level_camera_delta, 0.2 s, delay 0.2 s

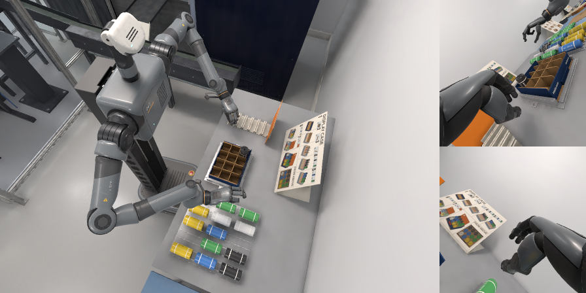R 101 1087 330, 73 68 -1, 68 -73 9, 51, tips 17 13 124, 27 81 125, 6 81 125, -13 40 67. L 87 1147 792, 22 91 -36, -46 42 78, 20, tips 17 -29 123, 25 -65 124, 6 -65 124, -13 -40 66. Base. Camera 1275, 2 88 48, 100 -2 0

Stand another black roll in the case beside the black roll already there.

R486513422468486507501t500500500i500500500m500500500r500500500 L500500500t500500500i500500500m500500500r500500500 B500500500
